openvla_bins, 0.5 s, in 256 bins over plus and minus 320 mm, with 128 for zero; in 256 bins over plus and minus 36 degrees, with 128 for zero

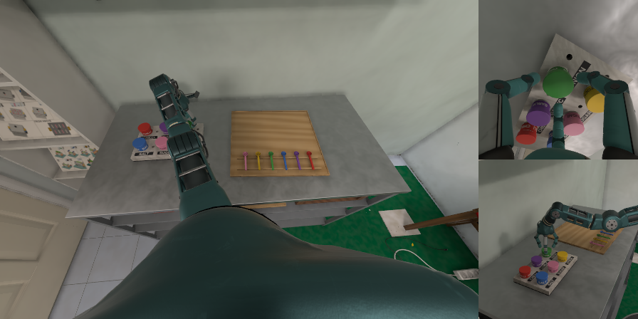R -263 -182 777, 1 55 84, 3 84 -55, 69, tips 0 -42 152, 37 21 152, -37 21 152. Base. Camera 639, 0 -54 -84

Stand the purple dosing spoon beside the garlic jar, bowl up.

128 128 128 128 128 128 168 128 121 129 135 132 129 121 132 129 128 128 128
